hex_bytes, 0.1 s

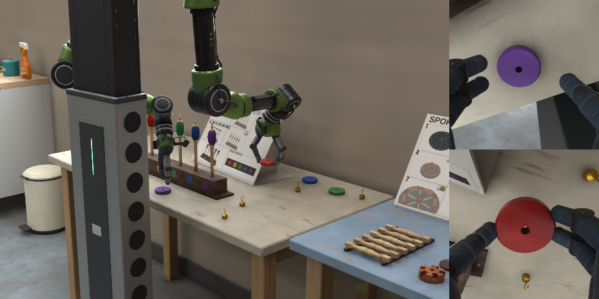R 151 628 2166, 2 100 -1, 90 -2 -43, 49, tips 0 -33 145, 12 33 147, -12 33 146. L -206 677 2133, 0 100 2, 21 2 -98, 69, tips 0 44 145, 12 -42 146, -12 -42 147. Base. Camera 740, 0 26 96, 100 0 0

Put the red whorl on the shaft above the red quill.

81A6FE76981D80E7CCB9580080080080080080080080080080080080080080080073E800800800800800800800800800800800800
